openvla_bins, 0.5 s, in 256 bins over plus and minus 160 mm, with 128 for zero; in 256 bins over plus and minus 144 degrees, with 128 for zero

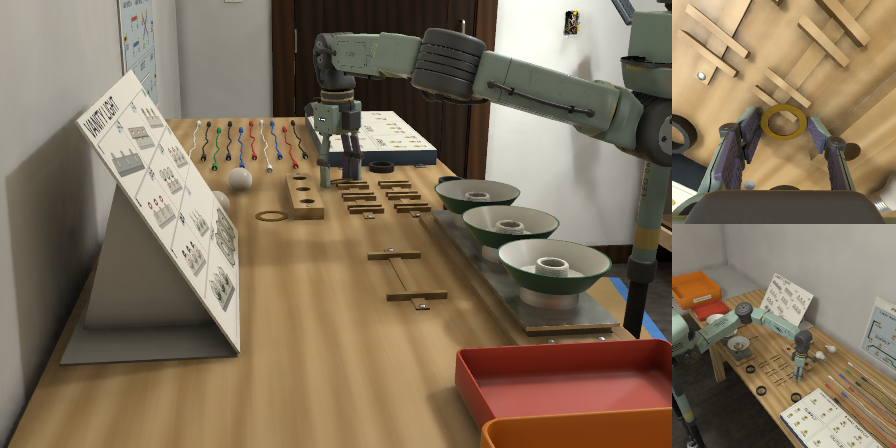R 6 -97 1532, 2 95 32, -70 24 -67, 63. Base. Camera 1253, 1 -95 -31

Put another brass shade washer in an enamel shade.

128 128 128 128 128 128 112 128 128 128
